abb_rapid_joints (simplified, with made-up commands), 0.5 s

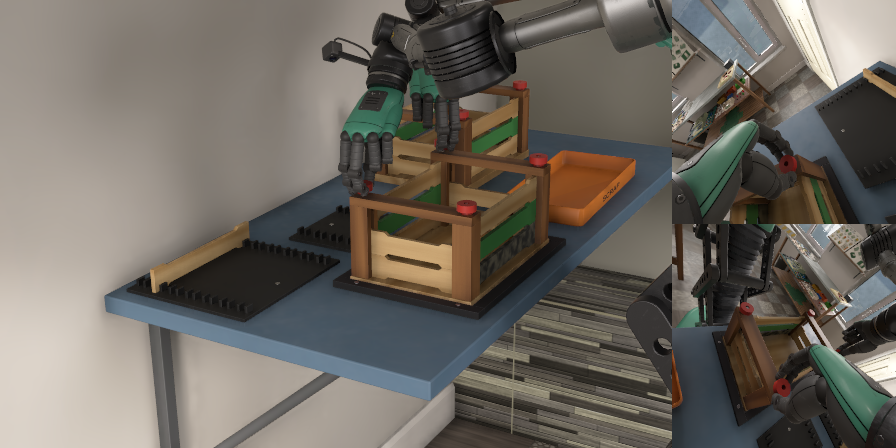R joints 76 22 -87 45 118 -89 -109, 519 -130 157, 0 1 -100, -62 79 1, 18, tips 16 30 124, 24 63 125, 6 64 125, -10 43 56, -22 42 51. L joints 71 13 -82 65 50 -115 144, 520 122 159, 0 -1 -100, 11 -99 1, 19, tips 14 -29 124, 25 -62 126, 6 -63 125, -10 -42 56, -22 -42 51. Torso joints 354. Base. Camera -285 1435 667, 51 -79 -35, -84 -54 -3
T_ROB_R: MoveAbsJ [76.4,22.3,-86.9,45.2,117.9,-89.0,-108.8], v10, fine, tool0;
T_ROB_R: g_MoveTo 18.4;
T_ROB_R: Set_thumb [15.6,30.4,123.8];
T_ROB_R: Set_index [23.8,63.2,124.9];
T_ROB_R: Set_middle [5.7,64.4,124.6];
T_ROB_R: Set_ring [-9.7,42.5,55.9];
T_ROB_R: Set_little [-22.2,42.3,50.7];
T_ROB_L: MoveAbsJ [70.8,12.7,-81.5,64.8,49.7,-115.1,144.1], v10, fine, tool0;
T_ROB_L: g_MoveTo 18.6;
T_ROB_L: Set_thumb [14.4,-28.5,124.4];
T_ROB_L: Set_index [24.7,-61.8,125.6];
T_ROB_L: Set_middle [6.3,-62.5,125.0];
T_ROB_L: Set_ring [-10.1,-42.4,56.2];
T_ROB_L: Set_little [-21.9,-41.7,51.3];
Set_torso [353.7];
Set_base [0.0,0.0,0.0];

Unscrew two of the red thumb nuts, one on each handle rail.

T_ROB_R: MoveAbsJ [77.7,17.9,-87.9,39.5,116.7,-94.7,-116.0], v50, fine, tool0;
T_ROB_R: g_MoveTo 3.6;
T_ROB_R: Set_thumb [16.8,50.6,116.8];
T_ROB_R: Set_index [21.8,53.4,122.0];
T_ROB_R: Set_middle [5.5,54.3,120.6];
T_ROB_R: Set_ring [-9.9,42.0,56.5];
T_ROB_R: Set_little [-21.9,42.3,50.6];
T_ROB_L: MoveAbsJ [73.3,10.2,-83.7,59.1,55.6,-116.2,150.0], v50, fine, tool0;
T_ROB_L: g_MoveTo 4.1;
T_ROB_L: Set_thumb [18.2,-53.3,115.3];
T_ROB_L: Set_index [22.2,-49.3,121.3];
T_ROB_L: Set_middle [5.7,-51.6,120.2];
T_ROB_L: Set_ring [-10.6,-41.9,56.6];
T_ROB_L: Set_little [-21.2,-40.8,52.0];
Set_base [0.2,0.1,0.0];
